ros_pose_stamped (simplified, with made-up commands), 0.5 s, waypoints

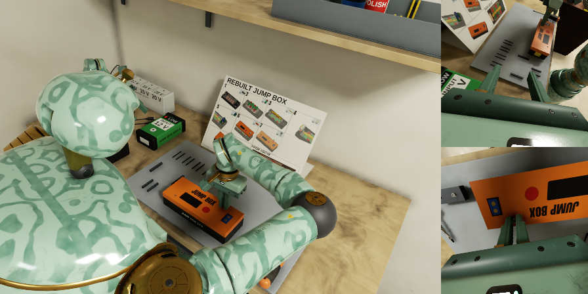R 451 -24 82, 0 -1 -100, -19 98 -1, 8. L 454 401 201, 25 -77 -58, -95 -30 0, 54. Base. Camera -56 -440 804, 59 52 -61, 69 -72 5
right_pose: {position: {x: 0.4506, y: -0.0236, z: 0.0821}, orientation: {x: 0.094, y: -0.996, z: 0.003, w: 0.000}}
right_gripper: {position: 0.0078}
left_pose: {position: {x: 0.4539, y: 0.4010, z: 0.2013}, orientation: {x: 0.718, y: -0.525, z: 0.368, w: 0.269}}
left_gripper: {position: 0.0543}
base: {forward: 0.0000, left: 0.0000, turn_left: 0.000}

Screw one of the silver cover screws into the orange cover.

right_pose: {position: {x: 0.4504, y: -0.0232, z: 0.0816}, orientation: {x: -0.402, y: -0.915, z: 0.001, w: -0.001}}
right_gripper: {position: 0.0000}
base: {forward: 0.0001, left: 0.0000, turn_left: 0.000}
